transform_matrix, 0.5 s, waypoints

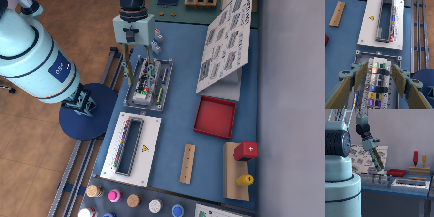R 597 -71 142, 0 -43 -90, -100 0 0, 68. Camera 838 -455 794, -17 38 -91, 97 20 -10
matrix: -0.002 -1.000 0.004 0.597 -0.904 0.000 -0.428 -0.071 0.428 -0.004 -0.904 0.142; gripper: 0.068

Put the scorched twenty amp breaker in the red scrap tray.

matrix: 0.002 -1.000 -0.003 0.598 -0.865 0.000 -0.501 -0.022 0.501 0.004 -0.865 0.127
